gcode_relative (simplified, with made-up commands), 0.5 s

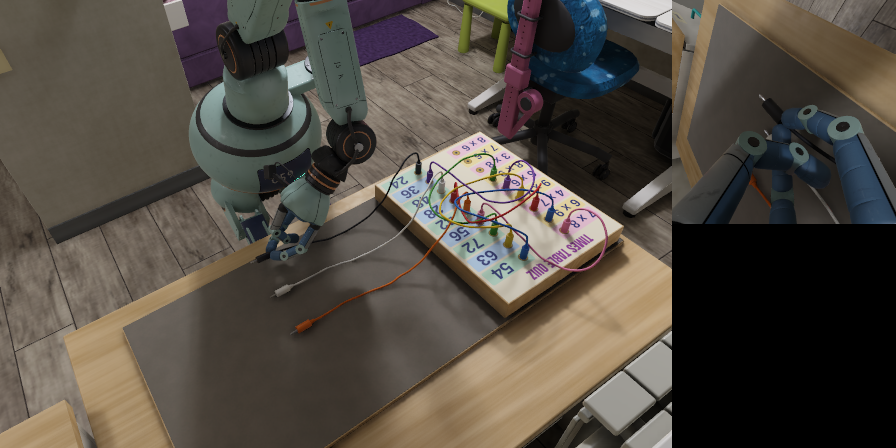R 330 -181 58, -1 -73 -69, 4 69 -72, 14, tips 0 29 102, 8 2 144, -8 2 144. Base. Camera 948 -387 780, -61 34 -72, 54 84 -7

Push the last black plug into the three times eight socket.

G91 G1 X5.1 Y34.6 Z104.6 A2.2 B-18.2 C-17.4 S0.0
